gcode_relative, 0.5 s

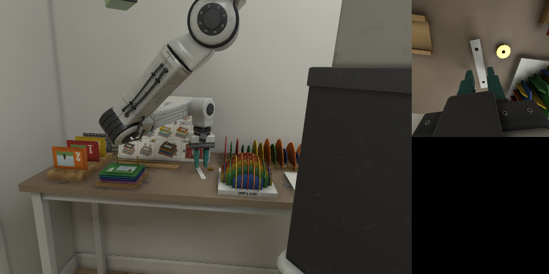R 610 -132 14, 0 0 -100, -27 -96 0, 26. Base. Camera -217 330 372, 84 -49 -25, -49 -87 4

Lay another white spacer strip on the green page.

G91 G1 X1.2 Y-0.9 Z-22.7
